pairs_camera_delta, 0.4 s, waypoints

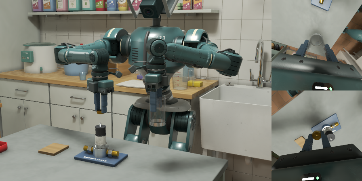R -139 74 1388, 1 98 20, 72 14 -68, 28. L 73 56 1239, 1 98 20, 34 -19 92, 56. Base. Camera 528, 0 -98 -20

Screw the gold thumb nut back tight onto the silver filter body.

R: position x=+2 y=+9 z=-49 rotation rx=-0.4 ry=-15.9 rz=-3.3 grip=-28 | L: position x=+0 y=+0 z=+0 grip=-10 | base forward=+0 left=+0 turn_left=+0.0
